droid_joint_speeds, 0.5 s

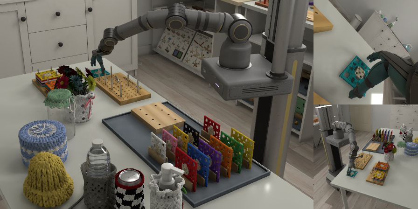R joints 8 73 -31 51 -5 37 64, 612 -300 25, 2 -2 -100, 31 -95 3, 81, tips 13 -16 100, 18 94 101, 3 95 102. Torso joints 485. Base. Camera 846 1655 828, -23 -86 -45, -97 25 1

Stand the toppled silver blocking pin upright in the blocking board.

[-0.01, -0.26, 0.00, 0.05, 0.00, 0.17, -0.13, 0.00, 0.000, 0.000, 0.000, 0.000, 0.000, 0.000, 0.000, 0.000, 0.000, 0.000, 0.000, 0.000, 0.000]
